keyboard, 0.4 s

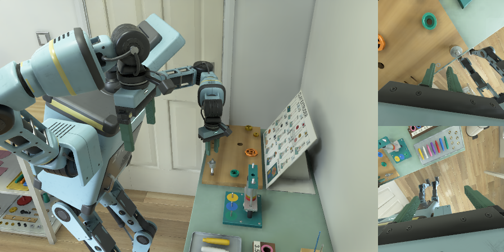R -122 395 630, 0 100 0, -30 0 -95, 110. L 80 795 1102, 0 100 0, -88 0 -48, 28. Base. Camera 904, -1 52 86, 100 2 0

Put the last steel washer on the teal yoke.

L> a9 f48 w23 e1
